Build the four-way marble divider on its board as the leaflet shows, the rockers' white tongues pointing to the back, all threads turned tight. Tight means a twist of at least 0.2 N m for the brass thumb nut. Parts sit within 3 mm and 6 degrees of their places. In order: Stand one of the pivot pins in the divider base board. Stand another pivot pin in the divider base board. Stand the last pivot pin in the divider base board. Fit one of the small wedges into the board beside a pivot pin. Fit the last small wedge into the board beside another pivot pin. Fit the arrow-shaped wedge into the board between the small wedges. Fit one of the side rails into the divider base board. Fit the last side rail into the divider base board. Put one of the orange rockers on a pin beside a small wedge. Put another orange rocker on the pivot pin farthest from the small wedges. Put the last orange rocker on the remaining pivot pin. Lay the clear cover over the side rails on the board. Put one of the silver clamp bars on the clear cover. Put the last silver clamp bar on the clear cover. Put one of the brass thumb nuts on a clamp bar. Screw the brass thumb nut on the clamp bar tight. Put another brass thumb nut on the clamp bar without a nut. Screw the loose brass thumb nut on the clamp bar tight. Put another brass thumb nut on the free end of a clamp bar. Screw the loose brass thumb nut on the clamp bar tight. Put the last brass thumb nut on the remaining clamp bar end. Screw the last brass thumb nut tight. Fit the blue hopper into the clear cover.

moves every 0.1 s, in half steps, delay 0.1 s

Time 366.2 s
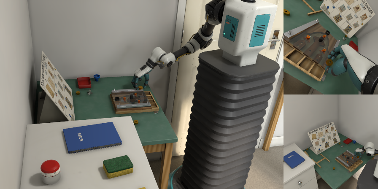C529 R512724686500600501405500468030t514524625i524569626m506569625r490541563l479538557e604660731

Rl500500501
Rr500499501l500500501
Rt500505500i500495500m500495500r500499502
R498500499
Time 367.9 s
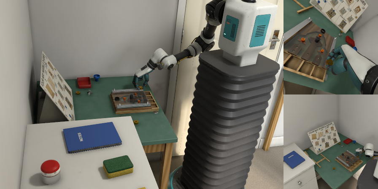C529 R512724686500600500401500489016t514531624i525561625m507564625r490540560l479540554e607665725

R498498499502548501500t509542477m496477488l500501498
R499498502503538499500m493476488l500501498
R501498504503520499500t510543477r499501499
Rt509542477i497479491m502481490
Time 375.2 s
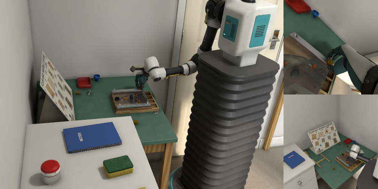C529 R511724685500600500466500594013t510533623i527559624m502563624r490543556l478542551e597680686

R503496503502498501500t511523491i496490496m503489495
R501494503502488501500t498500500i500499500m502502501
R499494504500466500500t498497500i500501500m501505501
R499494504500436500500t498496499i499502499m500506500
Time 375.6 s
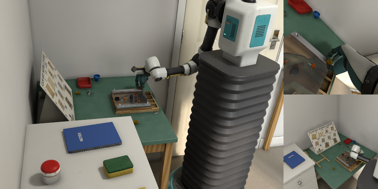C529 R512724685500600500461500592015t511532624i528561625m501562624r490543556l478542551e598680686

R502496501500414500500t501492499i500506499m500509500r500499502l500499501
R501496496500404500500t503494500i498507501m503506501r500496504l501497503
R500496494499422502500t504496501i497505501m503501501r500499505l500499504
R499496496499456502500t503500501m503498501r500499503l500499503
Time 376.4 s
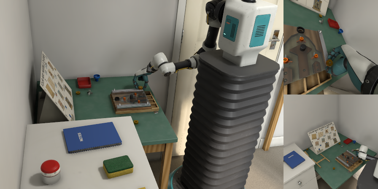C529 R511724685500600500412500547029t514524624i524569625m506568625r490541563l478540557e608676704

hold
Rt500505500i500496500m500495500r500499502l501499502
R501500498
R501500498i500496500m500495500r500499501
Rt500499500i500496500m501500500
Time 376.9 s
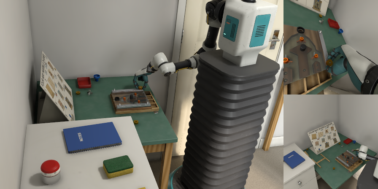C529 R511724685500600500412500547023t515527624i523566625m506565625r490541566l479539559e608676704

Ri500496500
Ri500496500
Rt502517496i499494498m499491497r500500499l500500499
R501498498500502500500t503530489i498488495m499485494r500500497l500500497
R501498498500508500500t503528490i498488495
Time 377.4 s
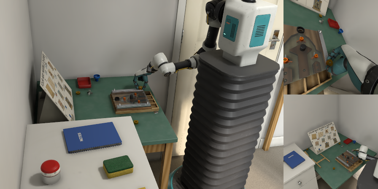C529 R511724686500600500412500547019t515529624i524562625m506564625r490540565l479539559e608676704

R501498498500514500500t503530487i498486494m499485493r500500497l501500497
R501498498500522500500t502529488i498486495r500500497l501501498
R500498500500532500500l501501498
R502498501502540501500r500500497l500500498
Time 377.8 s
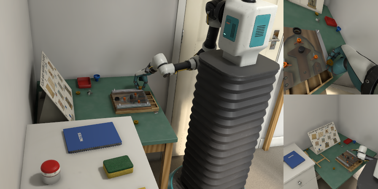C529 R511724685500600500417500556017t515531624i524561624m506564625r490540561l479540555e608677701

R501498503503546499500t505533485i497485494m499482491l500500498
R503498503501550498500t507537482i497484493m499480490r500501497l500500498
R505498504501550498500t509540479i497483492m499477488l500501498
R507496504501538498500t511540479i497484493r500501498
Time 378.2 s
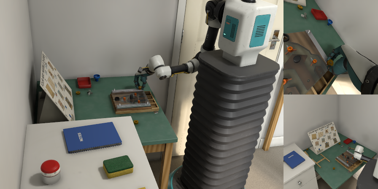C529 R511724685500600499439500579016t509531623i524559624m506565625r490541558l479540553e604679693

R507496504503522499500t513540479i497485494m499476488r499501498l500501499
Rl500501499
hold
Rt515540479r500502499
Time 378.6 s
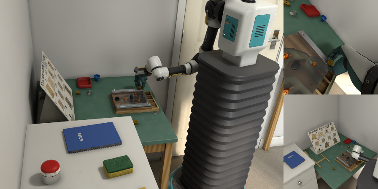C529 R511724685500600500449500586014t508532623i525559624m504564625r490542556l478542551e601680689

R505496504500504500500t515539479i496484492
R505496504500522500500
R505496504500538500500
R505496504503534499500
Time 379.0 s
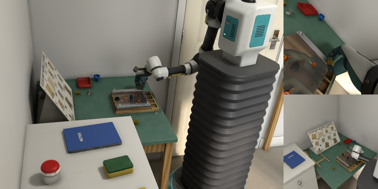C529 R511724685500600500457500590013t509533623i526559624m503563625r490543556l478542551e600680688

hold
Rt518538479i495484493
hold
hold
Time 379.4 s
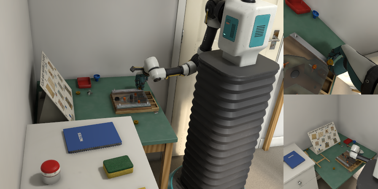C529 R511724685500600500466500594013t507533622i526558623m504564625r490543556l478542551e597680686

Rt511521493i497491497m501488495
R507494504t499500500i499500500m500499500
Rt500498500i500502500m500502500
Rt500496500i500504500m499504500
R506496502t503492500i500508500m500508500r500499502l500499501
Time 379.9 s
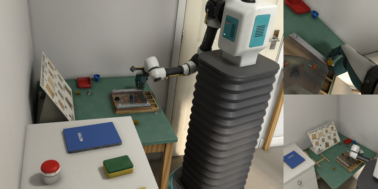C529 R511724685500600500466500594017t506531623i527560624m504565625r490543556l478542551e597680686

Rt506492501i498510501m502505500r500496504l500500503
Rt506495501i497509501r500499505l500499504
Rt505499501i498503501r500499503l501497504
Rm501499500r500501504l501498505
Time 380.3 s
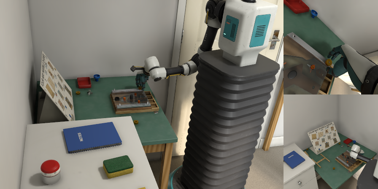C529 R512724686500600501467500594033t512523624i525571625m505571625r490540560l478541554e597680686

R499496497
Rm501500500r500501503
Rr500500502l500500501
Rl500500501
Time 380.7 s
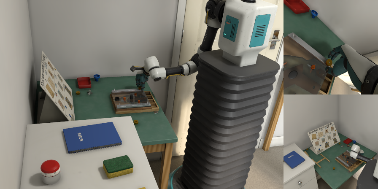C529 R512724686500600501467500594032t514523624i524570625m506570625r490542564l479539559e597680686

Rr500499501
Rt501500500r500499501
R501488498t501497500i500503500m500503500
R501472498
R501458498t500497500
R501452498
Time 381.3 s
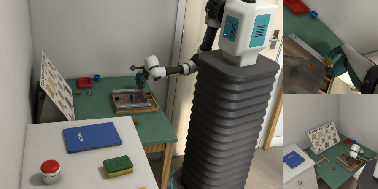C529 R512722686500600501467500594036t515521624i524573625m507573625r490540566l479539559e597680686

R501462498
R501478498
hold
R501498498500500500500
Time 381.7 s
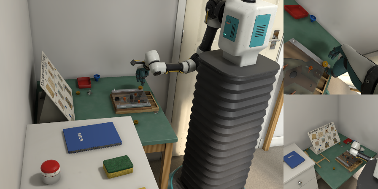C529 R512715686500600500467500594038t515520624i524573625m507573625r490540566l479539559e595680687

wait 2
B497506500
B492516501
B486527501
B481536501
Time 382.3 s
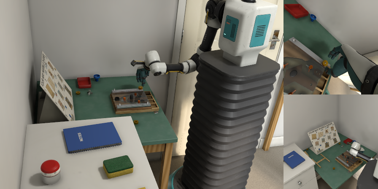C529 R513716685501600500467500594038t515520624i524573625m507573625r490540566l479539559e598680685

R510492495 B478542501
B477544501
B478541501
B480537501
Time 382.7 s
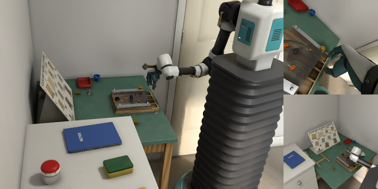C529 R530714672500600501467499594038t515520624i524573625m507573625r490540566l479539559e613680674

B485529501
B491519501
hold
hold
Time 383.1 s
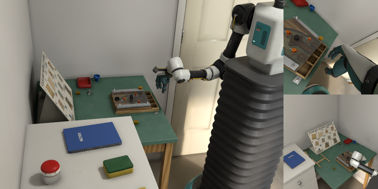C529 R541714665500600501466499594038t515520624i524573625m507573625r490540566l479539559e624680667

hold
hold
hold
hold
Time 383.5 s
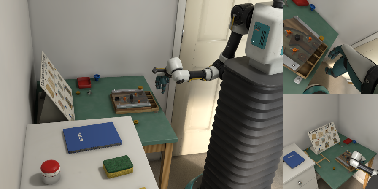C529 R540715665501600500466500594038t515520624i524573625m507573625r490540566l479539559e624680666

hold
hold
hold
hold
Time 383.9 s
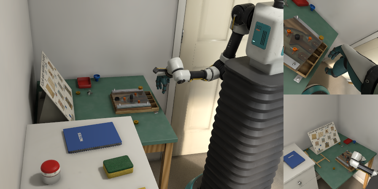C529 R541715664500600500466500594038t515520624i524573625m507573625r490540566l479539559e624680666

hold
R488498477500478500500
R476498457500452500500
R463498440500430500500
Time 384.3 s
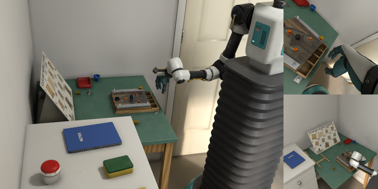C529 R540715664500600500462500593038t515520624i524573625m506573625r490540566l479539559e625680665

R457500431500420500500
R455500426499414502500
R455500424499412502500
R453498424497412501500
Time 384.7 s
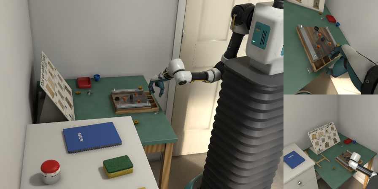C529 R532715651501600501421500562038t515520624i524573625m506573625r490540566l479539559e626680661

R453498426497412501500
R451498425497412501500
R453500426499412502500
R453498424497412501500
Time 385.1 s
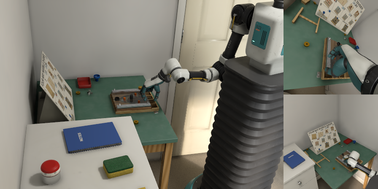C529 R522716636501600501400501506038t515520624i524573625m506573625r490540566l479539559e621680661

R455498426497412501500
R453498424497412501500
R455500426498414499500
R457508431498422499500
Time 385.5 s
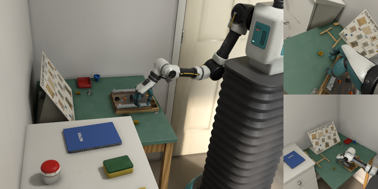C529 R513716622500600501414500449039t515520624i524573625m506573625r490540566l479539559e608677659

R464520442497434501500
R480536464497458501500
R493542483
R503530497
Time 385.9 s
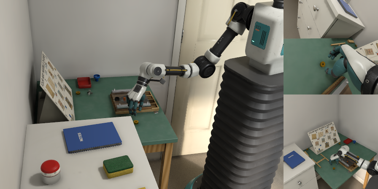C529 R506721611500600500445500416039t515520624i524573625m506573625r490540566l479539559e594671653

hold
hold
hold
hold
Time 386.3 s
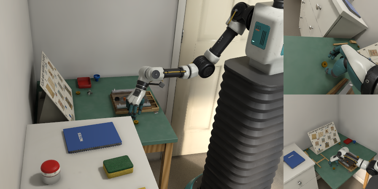C529 R506725610500600499446499416039t515520624i524573625m506573625r490540566l479539559e593671652

hold
hold
R504496501
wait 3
R503520499502500501500
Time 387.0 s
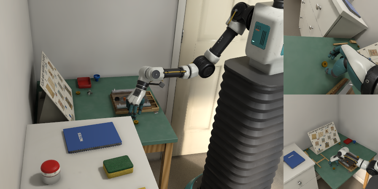C529 R506725611500600499446499416039t515520624i524573625m506573625r490540566l479539559e594671652

R501542498
R503550499
R501538498
R503520499
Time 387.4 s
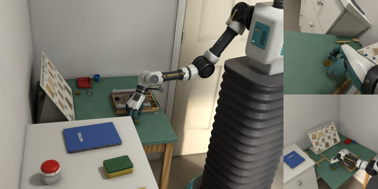C529 R506733611500600500446500416039t515520624i524573625m506573625r490540566l479539559e593670650

hold
hold
hold
hold
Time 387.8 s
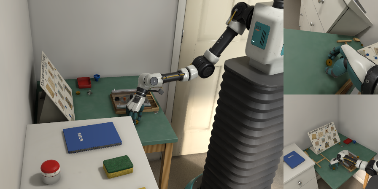C529 R506735611500600500446500416039t515520624i524573625m506573625r490540566l479539559e592670650

Rt500505500i500495500m500495500
hold
Rt500505500i500495500m500495500
Rt500504500i499495500m500495500
Rt500504500i500495500m500495500
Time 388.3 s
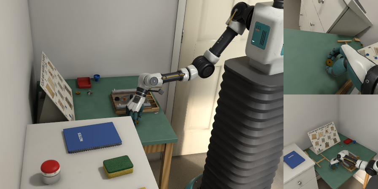C529 R506735610500600500446500416028t515525624i524568625m506568625r490540566l479539559e592670650

Ri500495500m500495500
Rt500504500i500495500m500495500
Rt500499500i500499500m500495500
Rt500504499i499498499m500499499
Rt500507499i499498499m500499499r500500497l500500497
